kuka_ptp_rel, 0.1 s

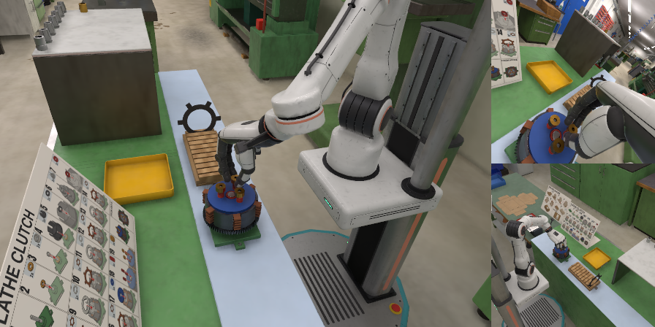R joints -33 -3 129 -67 84 101, 450 72 974, 4 -7 -100, 33 -94 8, 14, tips 21 50 176, 33 82 177, 9 89 178, -14 58 87, -30 57 79. Torso joints 489. Base. Camera 642 705 1498, -26 -77 -59, -95 30 4

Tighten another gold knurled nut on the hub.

PTP_REL {A1 1.97, A2 4.61, A3 -5.63, A4 1.70, A5 7.92, A6 3.32}
GRIP(0.1)
SET_index({index_x -0.7, index_y -1.4, index_z -0.2})
SET_middle({middle_x 0.0, middle_y -1.1, middle_z -1.0})
SET_little({little_x -0.2, little_y -0.1, little_z -1.4})
